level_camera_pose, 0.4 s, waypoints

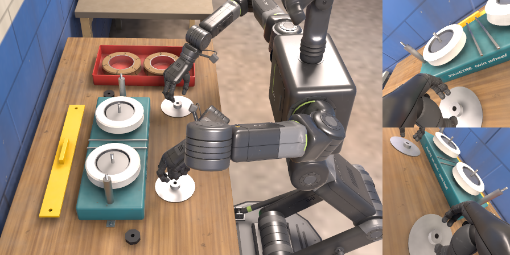R -14 992 1249, 0 100 0, -74 0 -67, 44, tips 15 17 124, 23 76 126, 6 76 126, -10 41 66, -22 39 60. L -13 994 867, 0 100 0, 93 0 37, 43, tips 15 -18 124, 24 -76 125, 6 -76 125, -10 -40 66, -21 -39 59. Base. Camera 1851, 2 68 73, 100 -4 0
R496748562500600500426500433044t500500500i500500500m500500500r500500500l500500500 L497748467500600500593500537043t500500500i500500500m500500500r500500500l500500500 B500500500

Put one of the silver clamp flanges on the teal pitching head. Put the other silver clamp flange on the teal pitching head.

R496755562500600500426500433044 L497755466500600500593500538043r499500500
